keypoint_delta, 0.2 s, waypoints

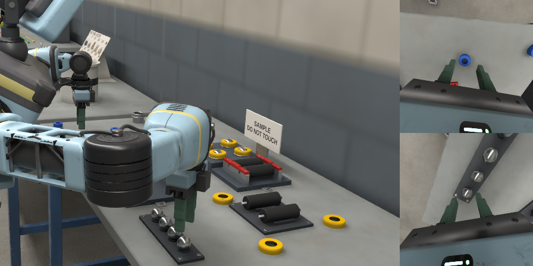R -3 488 1018, -1 100 -1, 36 1 93, 42. L -375 503 1760, -1 100 0, -30 0 95, 49. Base. Camera 564, 2 28 96, 100 -6 0

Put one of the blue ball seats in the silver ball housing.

R500500500 L506533499500500497499498497
